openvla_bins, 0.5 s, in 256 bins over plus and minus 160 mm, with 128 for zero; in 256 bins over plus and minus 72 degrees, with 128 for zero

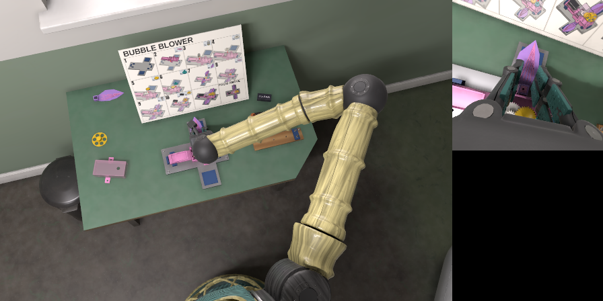R -96 -54 1458, -15 -23 96, 96 -25 9, 26. Base. Camera 2141, 0 -35 -94

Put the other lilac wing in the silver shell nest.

128 121 108 128 128 128 62 128 128 128
